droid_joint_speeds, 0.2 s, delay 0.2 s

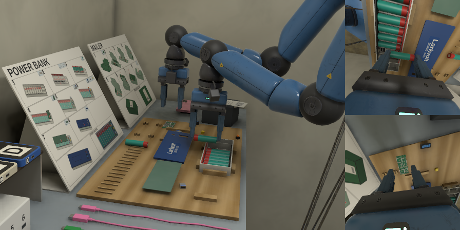R joints 5 23 82 0 -105 -92, 570 -259 83, 0 0 -100, -100 6 0, 46. L joints -35 12 96 0 -108 -55, 431 -26 69, 1 0 -100, 100 1 1, 64. Torso joints 733. Base. Camera 359 1089 435, 14 -95 -28, -98 -17 7

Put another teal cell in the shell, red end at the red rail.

[0.00, 0.00, 0.01, 0.00, 0.00, 0.00, 0.51, -0.08, -0.07, 0.06, -0.03, 0.03, 0.03, 0.36, 0.000, 0.000, 0.000, 0.00]
